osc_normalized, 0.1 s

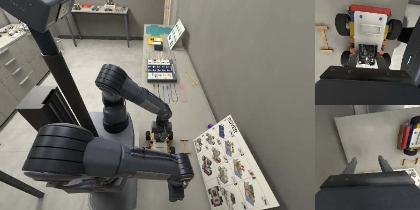R 359 -271 191, 0 0 -100, 2 100 0, 66. L 334 38 90, -4 -4 -100, -100 1 4, 52. Base. Camera 263 -437 853, 7 70 -71, 100 -5 4

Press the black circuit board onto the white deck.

[0.000, 0.000, 0.000, 0.000, 0.000, 0.000, -0.20, -0.002, -0.004, -0.008, 0.010, -0.020, -0.003, 0.24, 0.000, 0.000, 0.000]
